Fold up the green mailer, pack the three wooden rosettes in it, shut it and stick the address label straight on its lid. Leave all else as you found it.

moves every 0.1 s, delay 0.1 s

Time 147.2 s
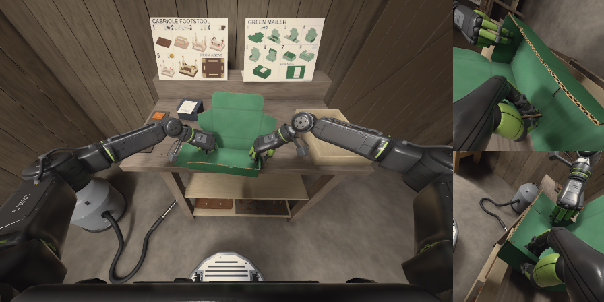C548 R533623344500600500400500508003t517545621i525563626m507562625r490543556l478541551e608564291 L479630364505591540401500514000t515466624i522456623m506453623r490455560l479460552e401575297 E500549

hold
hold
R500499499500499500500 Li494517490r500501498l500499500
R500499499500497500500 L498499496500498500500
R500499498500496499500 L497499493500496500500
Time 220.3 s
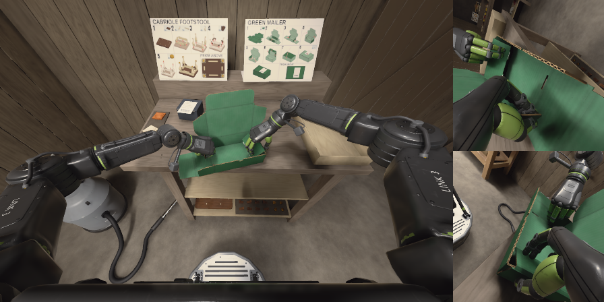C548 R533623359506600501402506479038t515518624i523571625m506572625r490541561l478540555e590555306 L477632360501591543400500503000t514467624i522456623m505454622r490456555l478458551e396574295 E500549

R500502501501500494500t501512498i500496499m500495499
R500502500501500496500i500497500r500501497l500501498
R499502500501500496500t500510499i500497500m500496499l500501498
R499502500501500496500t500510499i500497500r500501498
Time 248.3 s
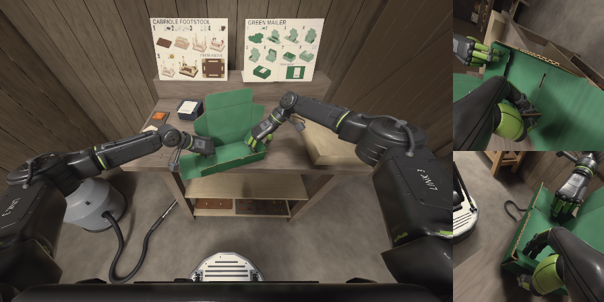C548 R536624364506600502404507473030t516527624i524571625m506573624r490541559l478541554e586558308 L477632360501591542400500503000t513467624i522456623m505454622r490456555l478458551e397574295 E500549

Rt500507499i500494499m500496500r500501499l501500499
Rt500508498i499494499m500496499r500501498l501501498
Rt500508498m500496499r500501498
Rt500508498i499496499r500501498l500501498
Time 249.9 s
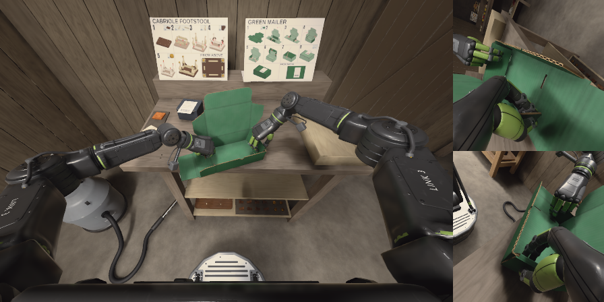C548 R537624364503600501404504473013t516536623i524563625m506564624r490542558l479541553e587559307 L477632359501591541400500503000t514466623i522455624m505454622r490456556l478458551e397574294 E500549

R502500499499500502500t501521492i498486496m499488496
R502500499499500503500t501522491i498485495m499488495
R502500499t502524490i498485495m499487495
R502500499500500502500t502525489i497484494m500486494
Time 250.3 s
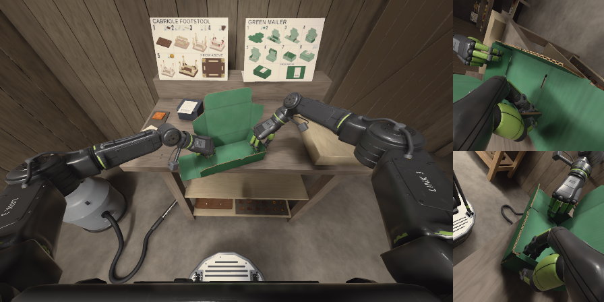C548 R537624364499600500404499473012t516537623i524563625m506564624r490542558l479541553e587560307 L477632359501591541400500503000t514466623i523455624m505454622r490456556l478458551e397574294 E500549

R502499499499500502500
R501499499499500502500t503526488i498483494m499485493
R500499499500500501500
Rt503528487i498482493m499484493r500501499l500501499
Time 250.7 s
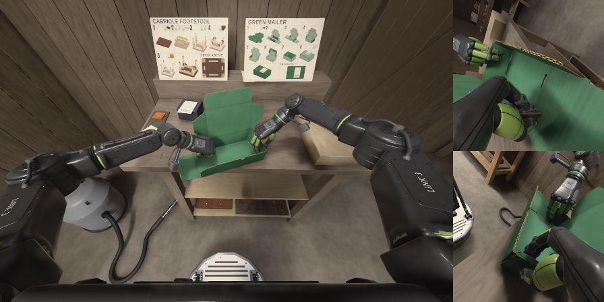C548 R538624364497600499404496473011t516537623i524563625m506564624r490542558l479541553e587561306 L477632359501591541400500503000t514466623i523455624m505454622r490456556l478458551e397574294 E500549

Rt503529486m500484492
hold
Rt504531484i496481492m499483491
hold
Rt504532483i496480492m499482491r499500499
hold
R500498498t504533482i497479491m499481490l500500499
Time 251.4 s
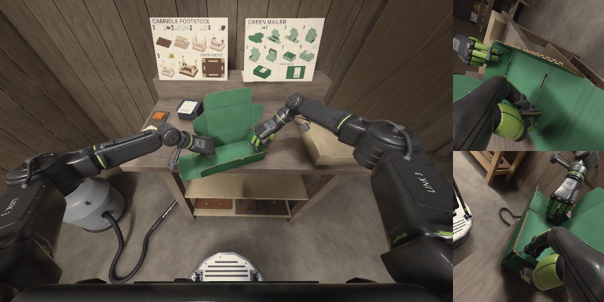C548 R538624364497600499404497473010t516538622i524562625m507563624r490543557l479542552e587561306 L477632359501591541400500503000t514466623i523455624m505454622r490456556l478458551e397574294 E500549

Rt504534481i496478491e498496502
Lt505461479
hold
hold
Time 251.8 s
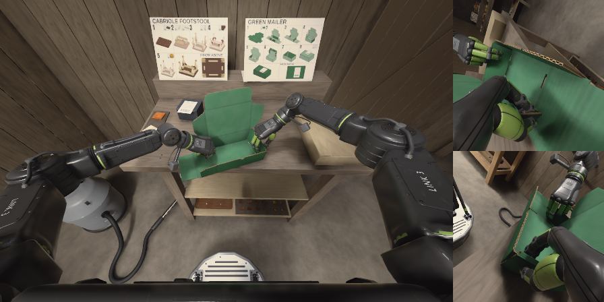C548 R538624364497600499404496473010t515538622i521562625m507563624r490543557l478542551e587560306 L477631359501591541400500503000t514466623i523455624m505454622r490456556l478458551e396574294 E500549

R499499498501502498500t505528486i500482493m498485493r500501499 L500503499t504467484i495515492m499510494
R499498498502503495500t503519493i500488496m498490496 L500506498t503474489i496511494m500506496
R499497498502504494500t501507498i500496499m500496499r500500499 L499509498t502481493i497508496m500503498
R500497499502504494500t500500499i499501500m501501500r500499501 L499511498t501485495i498506497m499501500
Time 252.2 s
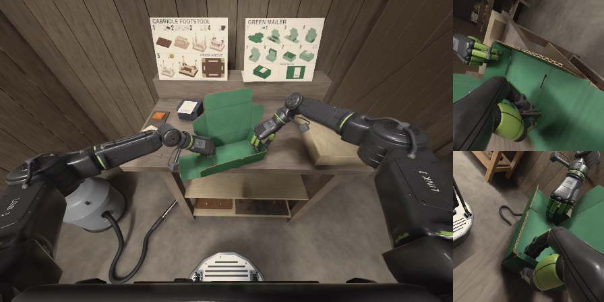C548 R537623364501600501403501475011t515536623i522562625m506563624r490543556l478542551e588558306 L477632359502591542400500503000t514467624i523455624m507454622r490456556l478458551e396574294 E500549

R501498499502504494500t500498499i499503500m501503500 L498512498t501487496i499504498m499499501
R501498499502505494500t500501499i499500499m500500499 Lt502488497i500503499
R501497499503508494500t500499500i499501500m500500499 Lt502489497i500501500
R500497499505510493500t500491501i499506500m500506500r500500501l500499501 Lt502490497m500499500
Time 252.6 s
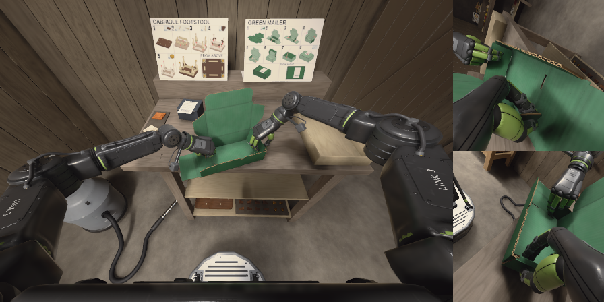C548 R538623364510599503402511483017t514535623i521565625m508567625r490542557l478542551e590554306 L478632359502591542400501503000t514469624i522457623m506453623r490456555l478458551e397575295 E500549

R501497498505512493500t501486501i501511500m499510500r500498503 Li501499500
R501497498505512493500t501489501i502509499r500498506l501498505 Lt502491498
R500497498505512493500t500491501m498510500l501499504 Lm500499501
R499497498505512494500t500492501i502504500m498510500r500500504
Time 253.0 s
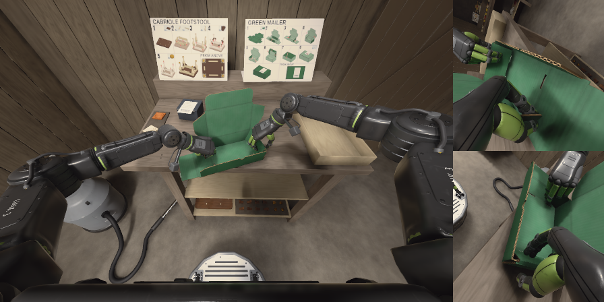C548 R538622363522597508403522502040t515522624i522576625m507578625r490540561l478540555e594549304 L477632359502591542400501503000t514470624i522457623m506452623r490456555l478458551e397575295 E500549

R499498498505512495500r500500502l500500502e502485498 Lr500501501
R499498497505512497500t500494500i501504501m499507500r500500502 Lt502490498i501497501
R499498497506513498500r500500502l500500502
R499498497506513498500t500495500i500504500m500504500 Ll500501501
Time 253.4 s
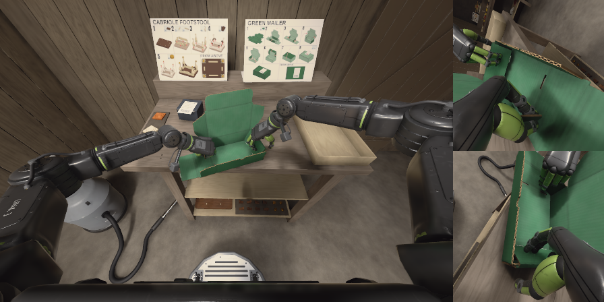C548 R538621362530595511406528522055t515514624i524580626m505589625r490540565l478539557e595543303 L478633359502591542400501503001t514470624i522458623m506451624r490457555l478458551e397575295 E500549

R499498497505513498500m500501500l500500502e498486499 Lt502491498
R499499498505513498500
R498499498506513499500m500497501l501500501 Lr500501502
R497500498506513500500t500498500i500502500m500498501
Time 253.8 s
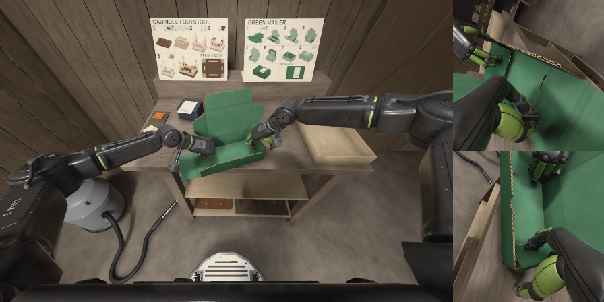C548 R538620362535593512413527542062t515511625i524583625m506592625r490540566l478539559e595537302 L478632359502591542400501503001t514470625i522458623m506451624r490457555l478459552e397575295 E500549

R497501497505514500500m500497501
R497501497505514500500m500497500e500505501
R497501498506514500500i500501500m500496500
R498502498506514501500
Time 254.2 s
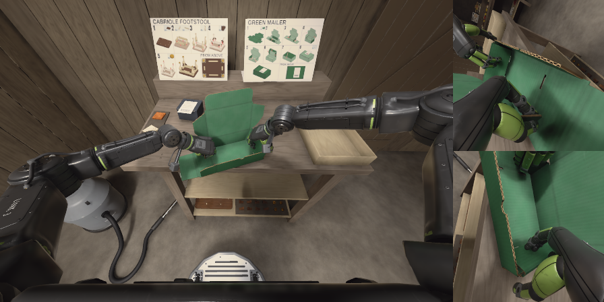C548 R537621360538592513424523561064t515509625i524585625m507591626r490540566l479539559e594538303 L478632359502591542400501503001t514470625i522458623m506451624r490457556l478459552e397575295 E500549

R496502498506515501500m499496500
R495502499506516502500m499496500
R495502500507517502500m499495499
R496502500507516502500
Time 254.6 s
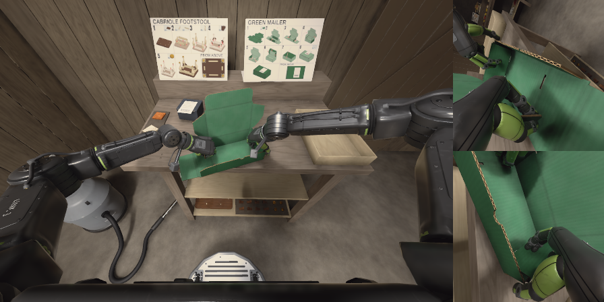C548 R535622360538591513439514578063t515509625i524585625m507589626r490540566l479539559e593541304 L478632359502591542400501503001t514470625i522458623m506451624r490457556l478459552e397575295 E500549

R496502500505512502500
R497501501503507501500t500503500i500497500m499494500
R498502502502505500500
R499502502502504500500i500499500m499499500
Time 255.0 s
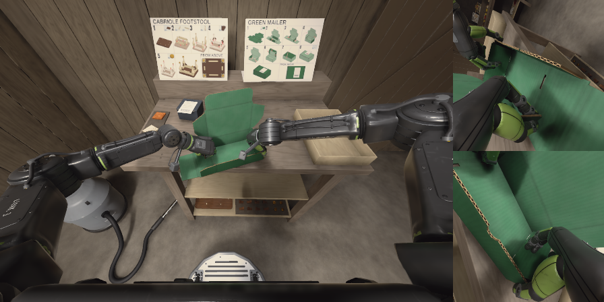C548 R533623360538591513452507587061t515509625i524584625m507585625r490540566l479539559e590543306 L478632359502591542400501503001t514470625i522458623m506451624r490457556l478459552e397575295 E500549

R499501501501503501500t501507500i500498500m499498500r500500498l500500498
Rr500500497
Rt501508500i500497500m499497500r500500497l500500497
Rr500500497
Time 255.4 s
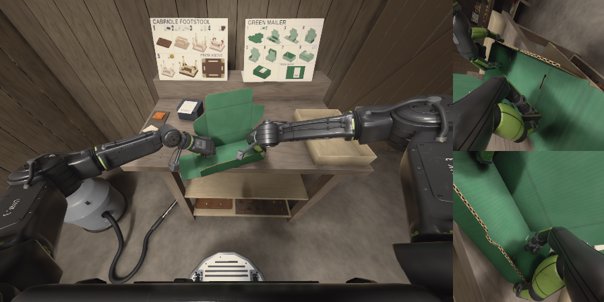C548 R533623361538591513455506589058t514510625i524581625m507585625r490540563l479540557e590544306 L478632360502591542400500503001t514470625i522458623m506451624r490457556l478459552e397575295 E500549

Rt501508500m499496500r500500497l501501498 Lt502487496i500499500m500501499l501500501
Rt501508499i500499500r500500497l501501498 Lt504474491i498505498m499507496r500501503
Lt506460481i496512493m498513491r500501502
Rt502508499i500498500m499496500r500501498l500500498 Lt507457478i495515492m499513491r500500501
Rr500501498 Lt508456477i495516491m499513492l500500499
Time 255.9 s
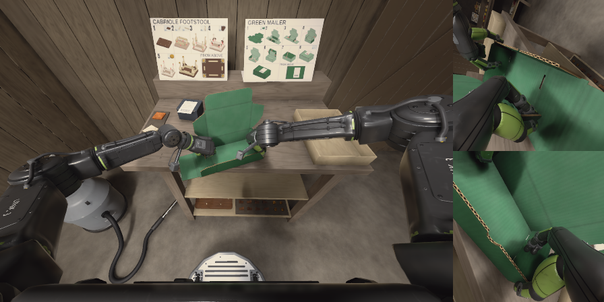C548 R533623361538591513455506589055t514512624i524579625m507584625r490540560l479540554e590544306 L478632360502591542400500503000t513468624i521457623m506455621r490457556l478459552e397575295 E500549

Rt501505500i500500499
Rt501504500i500501500m499498500r500501500l500500501 Ll500499499
Rt501502500i500502500r500500502l500500502 Lr499500500
R500500502502499504500m500499500r500500503
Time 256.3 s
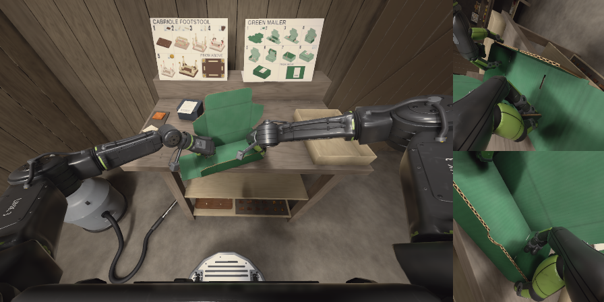C548 R533623361538591513455506589054t514512624i524579625m507583625r490541559l478540554e590544306 L478632360502591542400500503000t514468624i522458623m505456622r490457556l478458551e397575295 E500549

R501502505504497508500t501502500r500500503l501499502
R503503504i500501500r500500503l501499502
R504504503t501502500m499501500e504502498
R504505502l500500502e502501499
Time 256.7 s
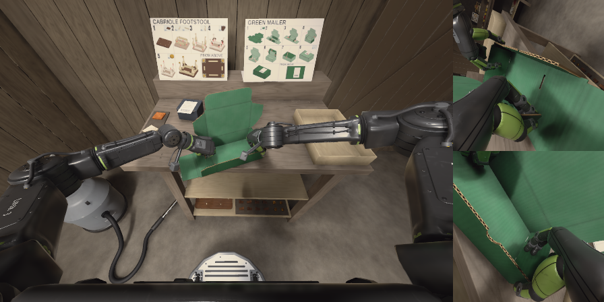C548 R533624362531593518452499588055t515511624i524580625m507581625r490541563l479539556e593546304 L477632360502591542400500503000t514468624i522458623m505456622r489456556l478458551e397575295 E500549

R505505502r500500501e502502499 L497511498
R506503502e503499498
R506500502
R505499501
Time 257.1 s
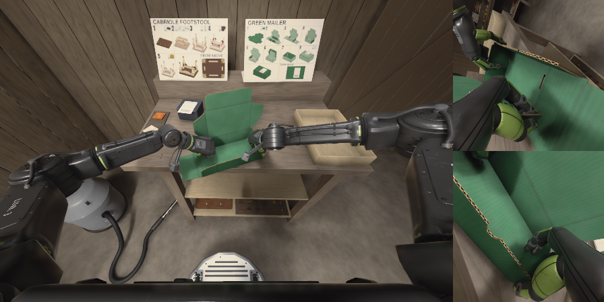C548 R535625363531593518452499588055t516511624i524581625m507582625r490541564l479539558e594545304 L478631360502591542400501503000t514468624i522457623m505456622r489456556l478458551e397575295 E500549

R505497502500501500500
R505497502r500499501
R504497502
R504497501
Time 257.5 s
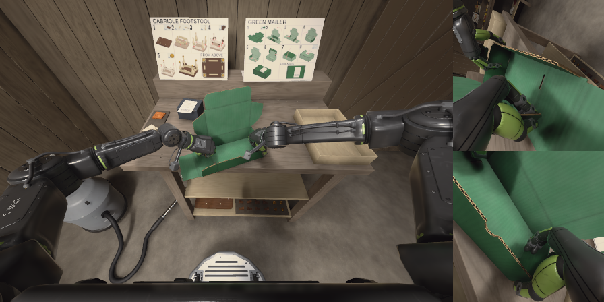C548 R535624363530594518451499587055t516513624i524581625m508584625r490540564l479540558e595545303 L478631360502591542400501503000t514468624i522457623m505456622r489456556l478458551e397574295 E500549

hold
hold
hold
R504502501500501501500
R503505501499501503500
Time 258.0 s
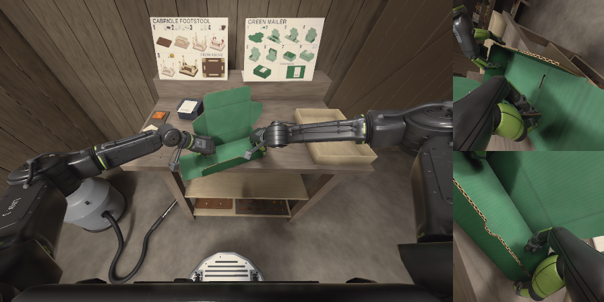C548 R535624363530594517451499587055t516513624i524581625m508584625r490540565l479540558e596545303 L478631360502591542400501503000t514468624i522457623m505456622r489456556l478458551e397574295 E500549

R503507501
R503507501
R503507500
R503508500m499499501
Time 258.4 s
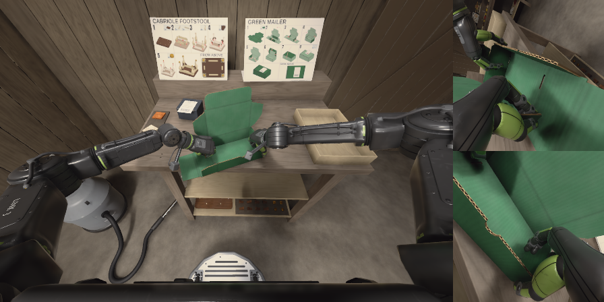C548 R535626364527595517451498587054t515513624i524581625m507583624r491540565l479540558e596546303 L478631360502591542400501503000t514468624i522457623m505456622r489456556l478458551e397574295 E500549

R503508500
hold
hold
R503508500502501501500
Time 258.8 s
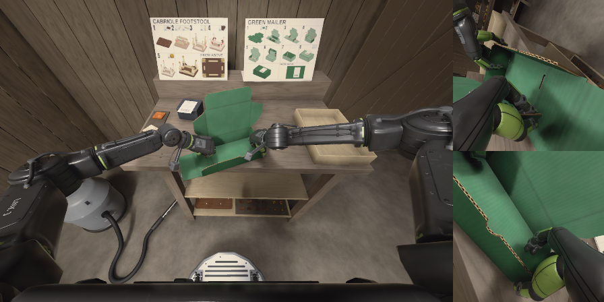C548 R535626364527594518451497587054t515512624i524581625m508583625r491540564l479540558e596547303 L478631360502591542400501503000t514468624i522457623m505456622r489456556l478458551e397575296 E500549

R503509501505501502500
R503509502506501502500
R502508502506501502500
R502509502504501502500
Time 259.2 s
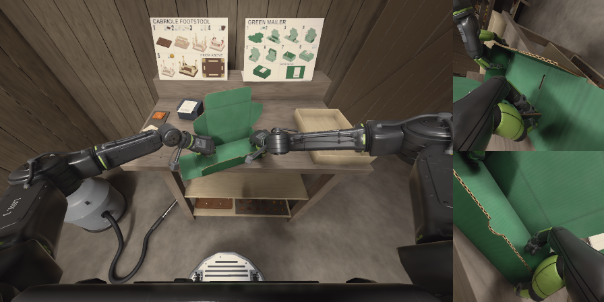C548 R535626365524593527452487587055t515510624i524581625m508580625r491540564l479540558e598551302 L478631360502591542400501503000t514468624i522457623m505456622r489456556l478458551e397575296 E500549

R503510501
R503511500
R503512500
hold
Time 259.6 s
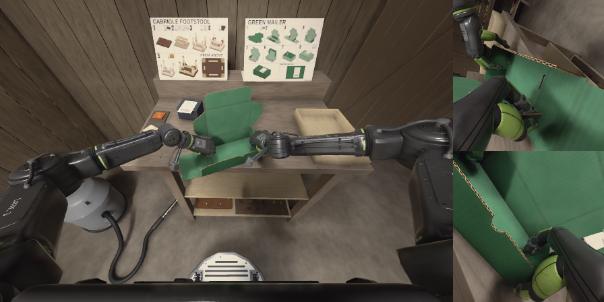C548 R535627365523593530452484586056t515510624i524581625m508580625r490541563l479540558e599552302 L478631360502591542400501503000t514468624i522457623m505456622r489456556l478458551e397575296 E500549

hold
R502511500498501502500
R501509499497501504500e501503499
R500508499497501505500e501502499
R499507499497501505500
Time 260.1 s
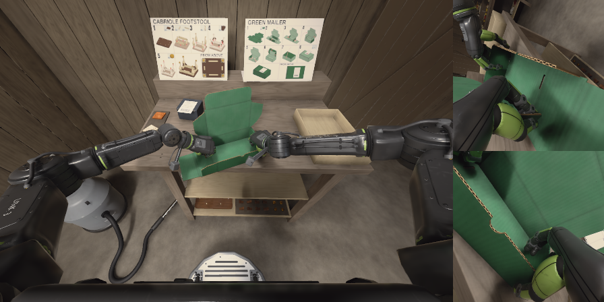C548 R534627365520594529453484587057t514509624i524581625m507581625r490541563l479540558e599552301 L478632360502591542400501503000t514468624i522457623m505456622r489456556l478458551e397575296 E500549

R500506499498501504500t501505500m499501500
R500504499t501506500i500499500m499500500r500500501
R500503499t501507500m500499500l500500499
R500502499t501508500i500498500r500500499l500500498
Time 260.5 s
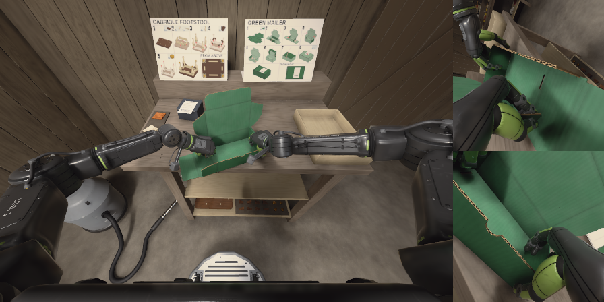C548 R534627365516595527454483587057t514509624i524580625m506582625r490541563l479540558e600552300 L478632360502591542400501503000t514468624i522457623m505456622r489456556l478458551e397575295 E500549

R500504499t501507500i500499500
R499508499t501506500
R499510499t501505500i500501500m499500500
R500513498t501504500r500500501
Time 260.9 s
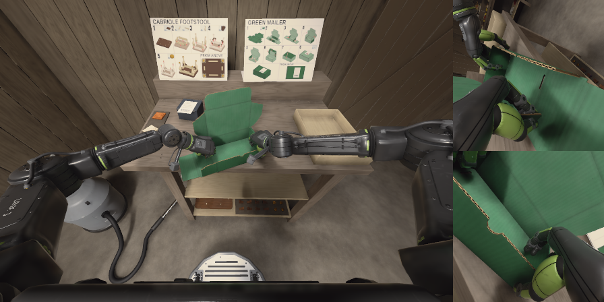C548 R534627365516595528454482587055t514510624i524579625m507581625r490541561l479540556e600553300 L478632360502591542400500503000t514468624i522457623m505456622r489456556l478458551e397575295 E500549

R500513498l500500501
R500513498m500501500r500499502
Rt501504500
Rr500499503l501500501
hold
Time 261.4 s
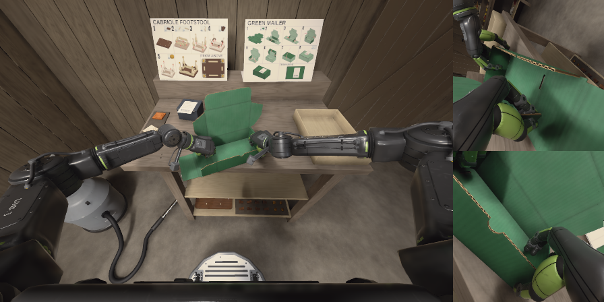C548 R534627365516595528454482587056t514510624i524580625m507581625r490541561l479539557e600553301 L478632360502591542400501503000t514468624i522457623m505456622r489456556l478458551e397575296 E500549

R499510498496500504500
R499507498495499507500l500500501
R499505498t501503500
R499503498498500502500t501502500i500502500r500499504l500500502
R499500499r500499504
